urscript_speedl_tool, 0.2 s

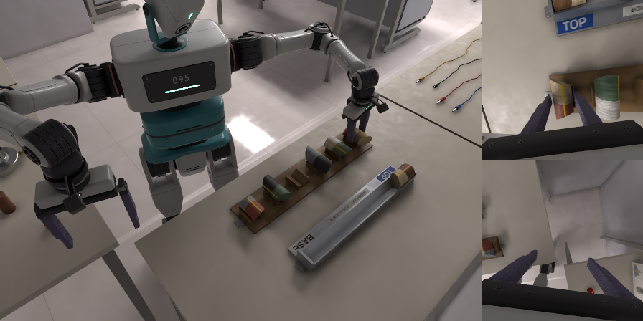R -313 615 388, 0 100 0, -94 0 -34, 128. L 398 826 916, 14 98 12, -76 18 -63, 57. Base. Camera 874, -2 72 69, 100 3 0

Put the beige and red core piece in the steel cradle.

speedl(in_tool([0.000, 0.000, 0.000, 0.00, 0.00, 0.00]), a=5) # right
rq_move(0) # right
speedl(in_tool([-0.015, 0.000, 0.005, 0.04, 0.01, 0.03]), a=5) # left
rq_move(222) # left
set_base([0.000, 0.000, 0.00])
